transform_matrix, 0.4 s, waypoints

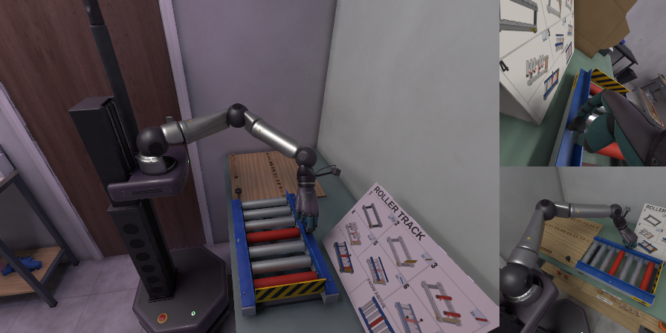R 594 -272 108, 1 0 -100, -20 -98 0, 26, tips 15 23 124, 21 64 126, 7 63 126, -10 42 56, -22 42 51. Base. Camera 325 -833 745, 9 83 -55, 99 -13 -3
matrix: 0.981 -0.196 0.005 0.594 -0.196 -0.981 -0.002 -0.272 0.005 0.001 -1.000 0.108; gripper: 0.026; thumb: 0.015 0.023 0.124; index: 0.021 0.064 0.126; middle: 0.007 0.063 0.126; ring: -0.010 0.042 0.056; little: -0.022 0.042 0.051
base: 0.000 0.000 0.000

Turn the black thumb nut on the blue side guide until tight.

matrix: 0.861 0.509 0.001 0.595 0.509 -0.861 0.000 -0.269 0.001 0.000 -1.000 0.108; gripper: 0.042; thumb: 0.015 0.018 0.124; index: 0.021 0.075 0.126; middle: 0.007 0.075 0.125; ring: -0.010 0.040 0.061; little: -0.022 0.041 0.055
base: 0.000 0.000 0.001
